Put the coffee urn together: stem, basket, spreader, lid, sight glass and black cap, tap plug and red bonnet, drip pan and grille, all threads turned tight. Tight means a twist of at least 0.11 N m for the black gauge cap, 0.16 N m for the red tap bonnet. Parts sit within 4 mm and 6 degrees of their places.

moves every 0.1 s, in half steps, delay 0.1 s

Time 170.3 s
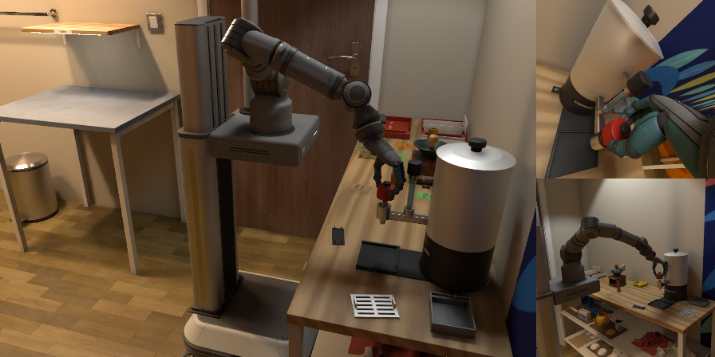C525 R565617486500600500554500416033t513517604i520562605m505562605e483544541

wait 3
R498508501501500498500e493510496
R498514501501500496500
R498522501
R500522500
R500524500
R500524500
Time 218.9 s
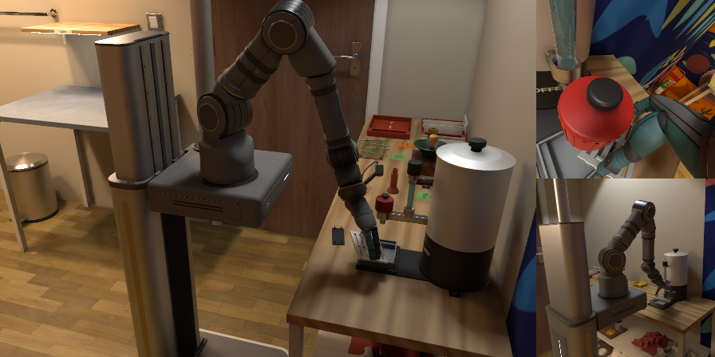C525 R557648477526595516507515401078t512489603i517581606m503580606e508529483

R515504540472538481500
R518504537471538479500
R520504536471534477500
R521506534472532474500
R520506528475526478500
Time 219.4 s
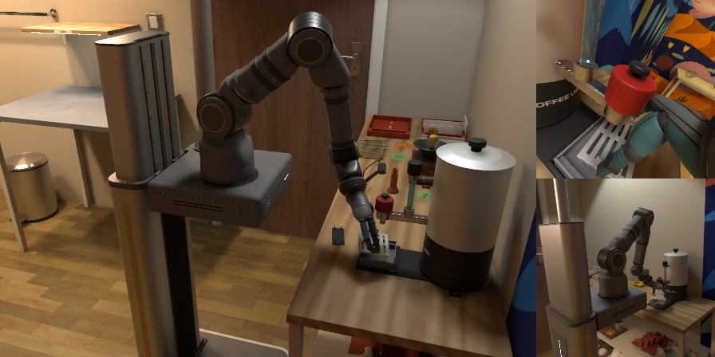C525 R561649484540591488480496402078t512489603i517581607m503580606e522538491

R518506522480522480500
R516508512
R514510505
R510510497497502497500
R507510496
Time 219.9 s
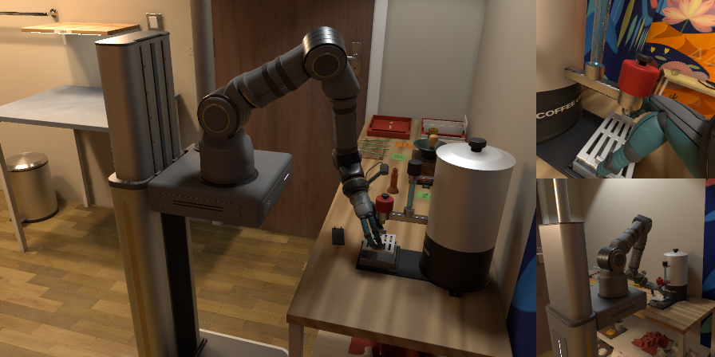C525 R564650486546586476470489405078t512489603i517581607m503580606e527544495

R505506497
hold
hold
hold
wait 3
Rt498536502i500489501m502473496
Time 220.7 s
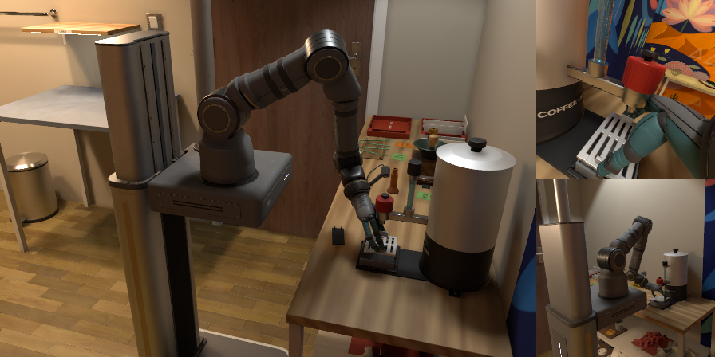C525 R565651486546585476471489405078t512489603i517581607m503580606e528546495

hold
R497502497499500496500
R495504495497498490500
R494508493497496488500
R494512493497496488500t501536502m500473496
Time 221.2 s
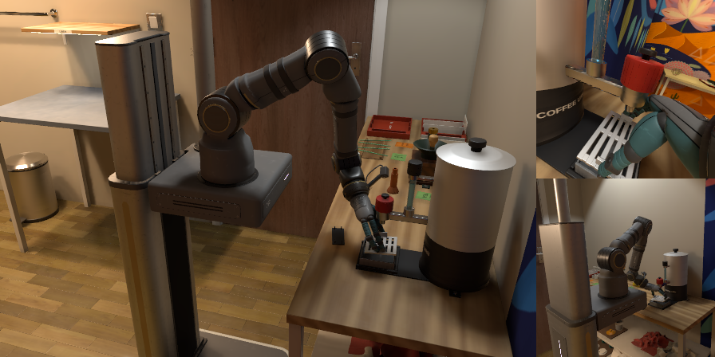C525 R565652485549584475471489405078t511489603i518581606m504580606e528546495

R491510496
R489506499498498494500
R490502501
R492500500500500500500
R496502499502500506500
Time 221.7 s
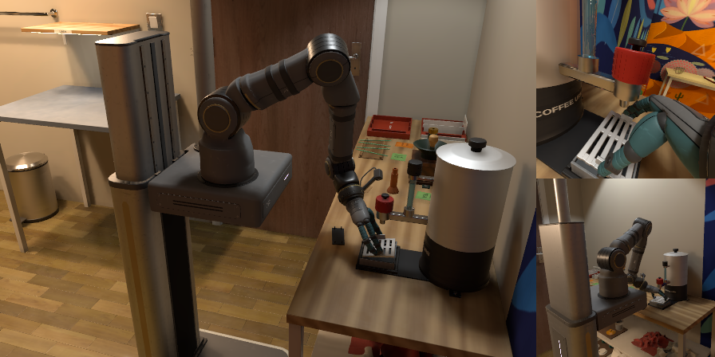C525 R563653485553581475472489405078t511489603i518581606m504580606e530548496

R499504498503500512500t502535503i499489502
R504506499504502515500
R504506499505502517500
R505504503504504514500
R503504505
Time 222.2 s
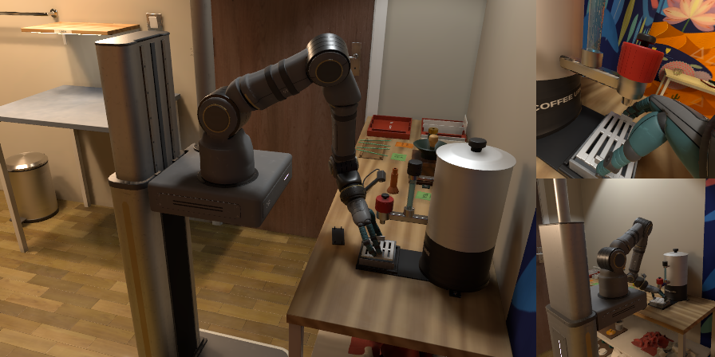C525 R563654485546585476472489405079t513489603i517581607m504580607e529547495

R503502505505504503500
R501504502508502498500
R499504498510502497500
R499504498510500497500
R501502496
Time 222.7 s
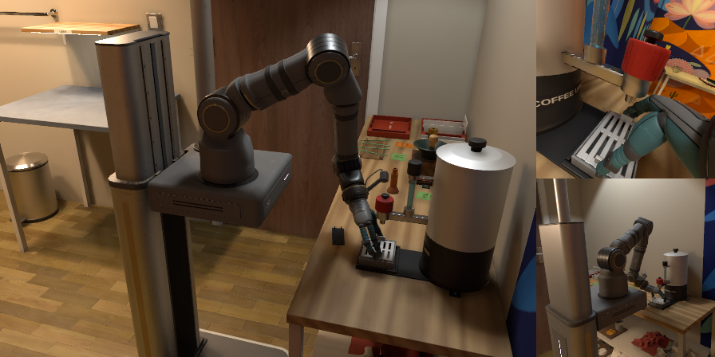C525 R563655486545587479470493405079t513489603i517581607m504580607e529547494

hold
R505500495t499535502i499490501
R507498494
hold
hold
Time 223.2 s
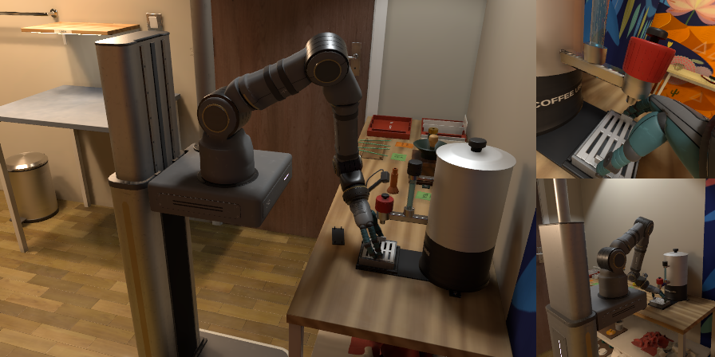C525 R564655485545587481471494405078t513489603i517581606m504580607e528547493

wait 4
Rt499517503i500495501m500486499
Rt500499500i500499500m500499500
Ri500501500m500501500
Rt500499500i500502500m500502500
Ri500502499m500502500
